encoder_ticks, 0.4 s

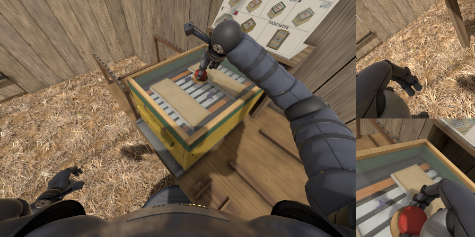R joints 71 28 -55 104 41 -100 80, 599 -96 336, 9 24 -97, 94 -35 0, 41, tips 15 18 124, 24 73 125, 6 75 125, -10 42 56, -22 42 51. L joints 49 98 -127 131 -34 -60 144, 239 442 38, 18 -1 -98, -81 -57 -14, 34, tips 15 -22 124, 23 -72 125, 6 -71 125, -10 -40 66, -22 -39 59. Torso joints 530. Base. Head 0 54. Camera 123 0 663, 58 0 -81, 0 -100 0
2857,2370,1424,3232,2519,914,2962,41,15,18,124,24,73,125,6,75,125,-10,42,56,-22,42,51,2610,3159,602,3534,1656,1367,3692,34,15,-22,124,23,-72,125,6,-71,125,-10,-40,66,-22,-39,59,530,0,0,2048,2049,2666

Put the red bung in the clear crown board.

2848,2371,1420,3232,2512,923,2964,27,16,39,120,23,63,123,6,64,122,-10,42,56,-22,42,51,2610,3158,602,3534,1658,1367,3691,34,15,-22,124,23,-72,125,5,-71,125,-10,-40,66,-21,-39,60,530,0,0,2048,2048,2666
